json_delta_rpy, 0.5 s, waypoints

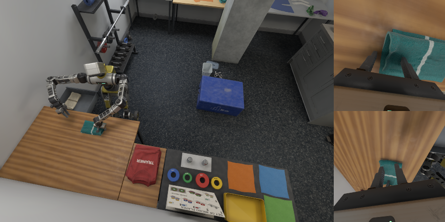R 430 -334 1001, 29 21 -93, -94 -14 -32, 29. L 511 -14 849, 3 -13 -99, -14 -98 12, 66. Base. Camera 1093 687 2361, -49 1 -87, -3 100 2

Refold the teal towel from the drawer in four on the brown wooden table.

{"right": {"position": {"x": -0.1, "y": 0.3, "z": 0.0}}, "left": {"position": {"x": 0.5, "y": -0.7, "z": -4.3}}, "base": {"forward": -0.2, "left": 0.0, "turn_left": 0.0}}
